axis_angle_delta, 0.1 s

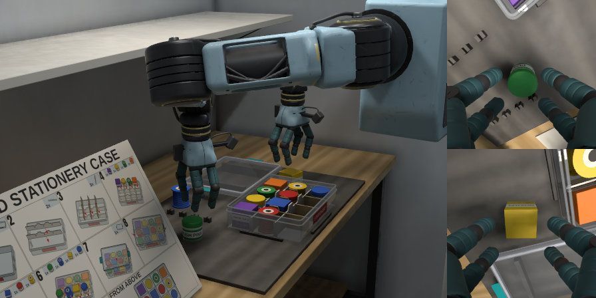R 411 -196 97, 0 0 -100, 18 98 0, 52, tips 19 -34 131, 19 34 131, -19 34 131, -19 -34 131. L 434 170 97, 1 -1 -100, -86 52 -1, 39, tips 19 28 131, 19 -27 131, -19 -27 131, -19 27 131. Base. Camera -291 1129 580, 54 -79 -30, -83 -56 -1

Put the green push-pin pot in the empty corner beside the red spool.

right position: 0.0 0.0 0.0; gripper: 5.3; thumb: 0.0 0.0 0.0; index: 0.0 0.0 0.0; middle: 0.0 0.0 0.0; ring: 0.0 0.0 0.0
left position: 0.7 1.4 -0.2; rotation: 0.22 0.17 0.96 2.8; thumb: 0.0 0.0 0.0; index: 0.0 0.1 0.0; middle: 0.0 0.0 0.0; ring: 0.0 0.0 0.0
base: 0.0 0.0 0.0
